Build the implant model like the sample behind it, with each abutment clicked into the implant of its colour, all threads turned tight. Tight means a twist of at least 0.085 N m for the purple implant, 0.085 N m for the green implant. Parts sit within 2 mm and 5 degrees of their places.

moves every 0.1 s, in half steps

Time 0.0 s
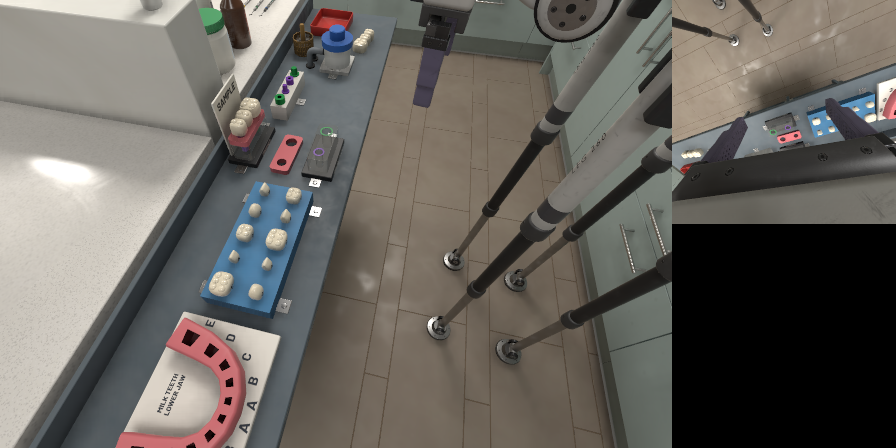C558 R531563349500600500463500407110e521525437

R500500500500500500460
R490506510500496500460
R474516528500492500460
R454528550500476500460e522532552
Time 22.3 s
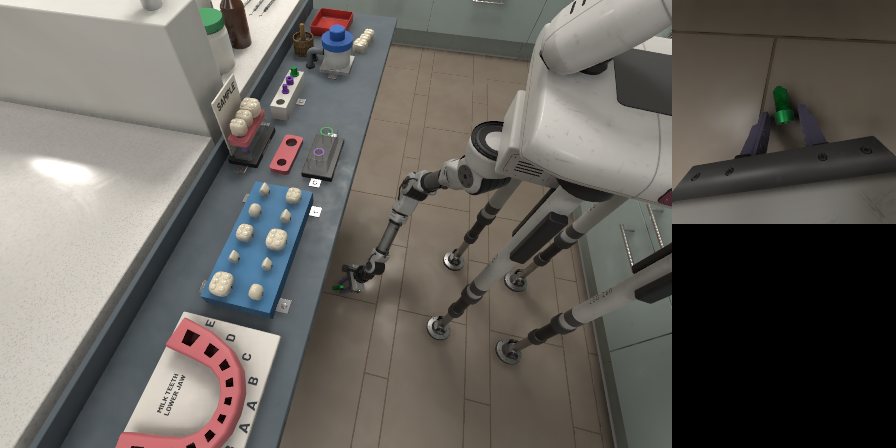C558 R503848388442581492487500599039e571731441

hold
hold
hold
hold
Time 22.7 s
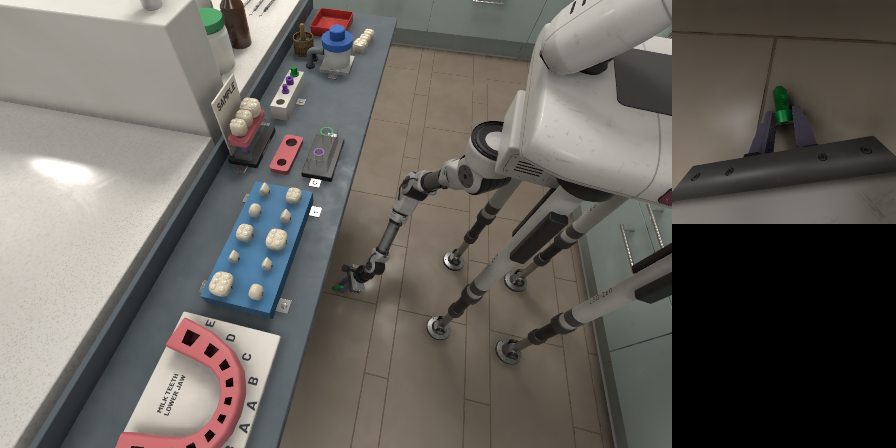C558 R503848388442581492487500599024e571731441

R500494500
R500474500
R500448500500500500490
R504422498499498498500e507464551
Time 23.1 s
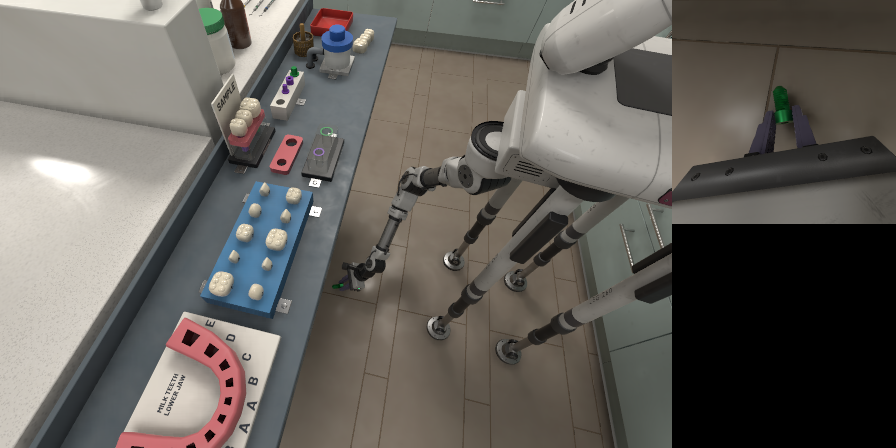C558 R503843388442581492487500599024e570729444

R509408491500492496500e517460557
R516404480498486492500e506454556
R524406469498480488500e477442554
R533412459496478484500
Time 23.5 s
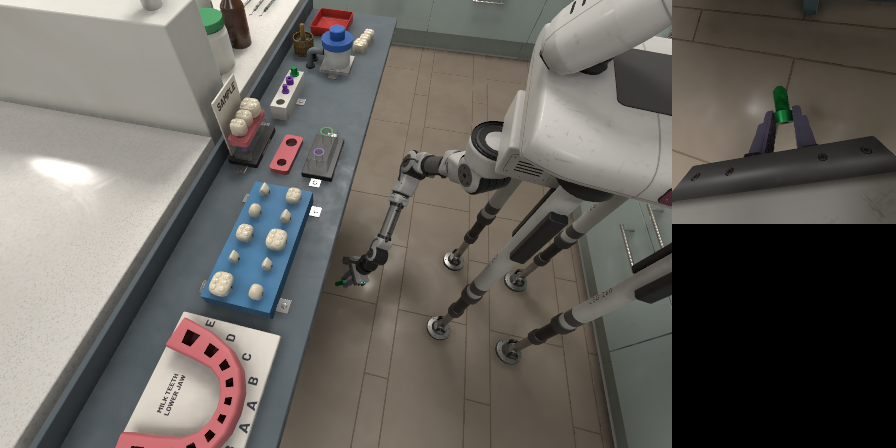C558 R507822384449585486477502597024e570719456

R537416455496476484500
R543422449496476484500
R546424446498476483500e444444514
R548426442498478483500e445450507
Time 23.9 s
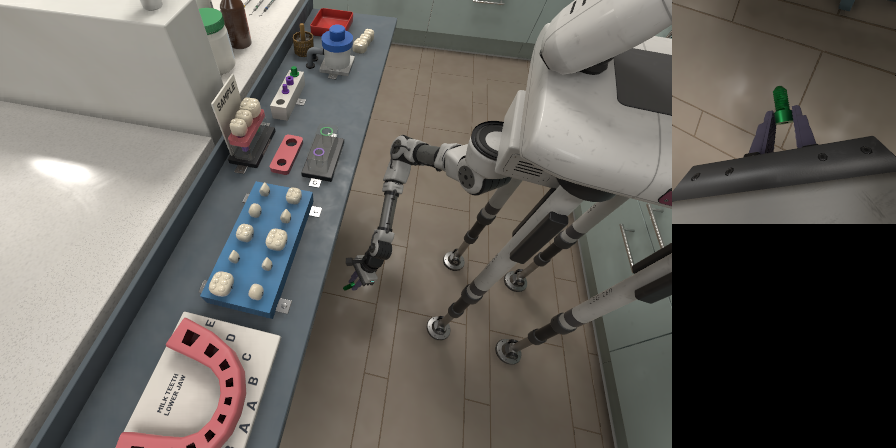C558 R515807374462589477462508592024e559707461

R546426443498478483500e442450502
R547426445496476484500
R547426445496476484500
R549426444496476484500
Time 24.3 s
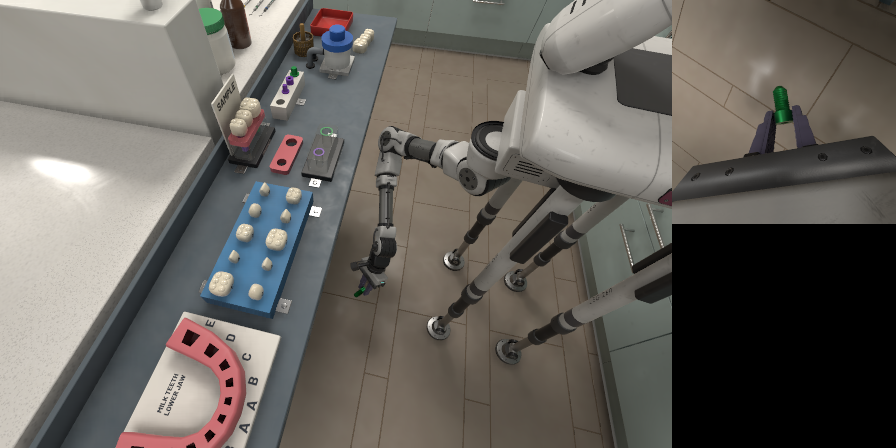C558 R525792363476592470449515585024e547696461

R549426444498478483500e442456481
R550424445499478485500
R550424445497476486500
R549424448496476484500
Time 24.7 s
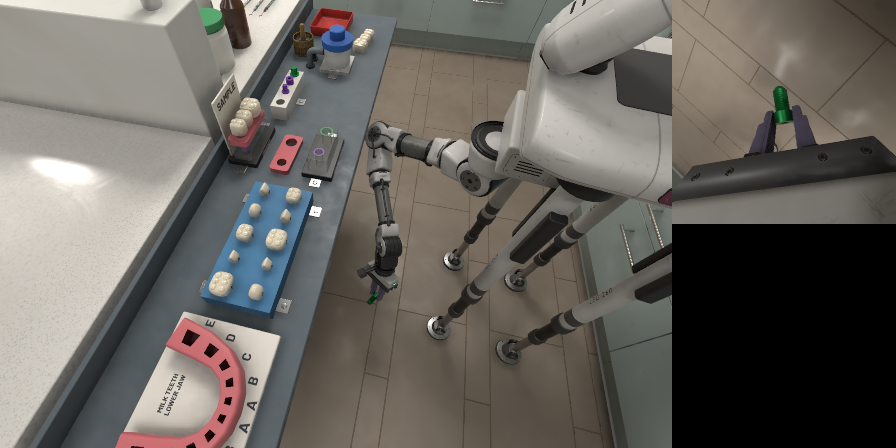C558 R533778353488593466440520577024e536688456

R548426446496476484500
R548426446497480486500e449464462
R547428449498482488500e457474459
R539440458500488491500
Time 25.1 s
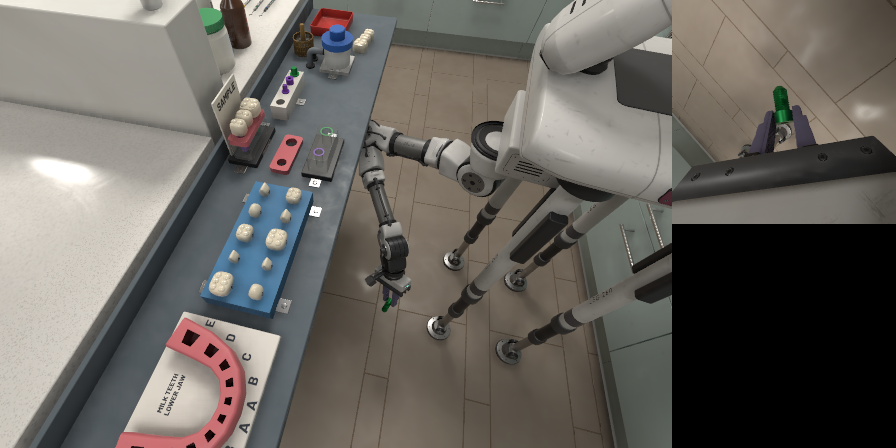C558 R544762342504593464431529566024e525680449

R527454470499494494500
R514476483
R505490493
hold
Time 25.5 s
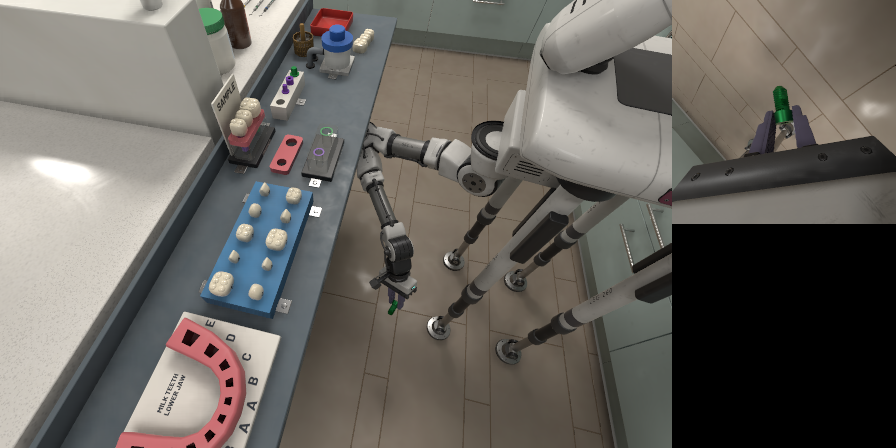C558 R547757339506593463431531565024e522679445

hold
hold
Re512520509
R498500501e534552520
Re553580526
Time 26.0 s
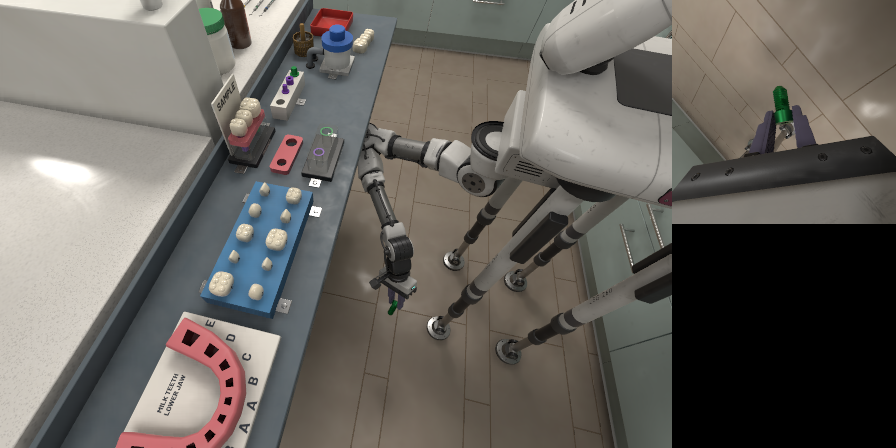C558 R547757339506593463431531565024e525683447

R498500501e564588525
Re567588518
R498500501501500502500e569586510
Re571586505
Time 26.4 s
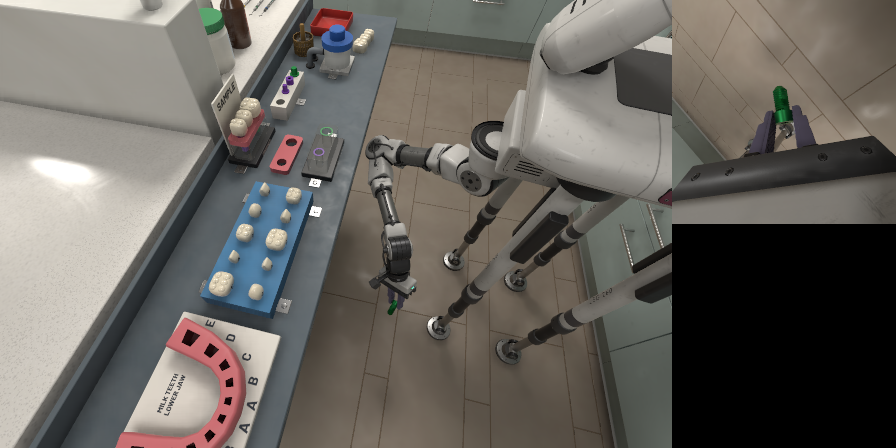C558 R546757339506593463431531565024e538700451

Re574584498
Re577582490
R500500500e578576485
R501502502e578572480
